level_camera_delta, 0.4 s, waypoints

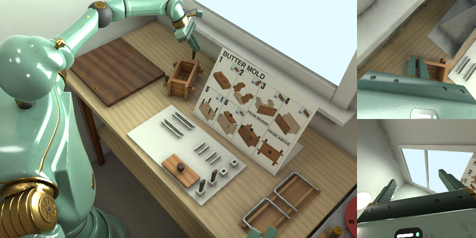R 182 696 285, 43 -61 67, 51 77 37, 110. L 82 909 1185, 50 85 -16, -31 0 -95, 7. Base. Camera 1079, 1 76 65, 100 -1 0

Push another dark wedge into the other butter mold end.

R500500500 L527513493500501500493 B500500500
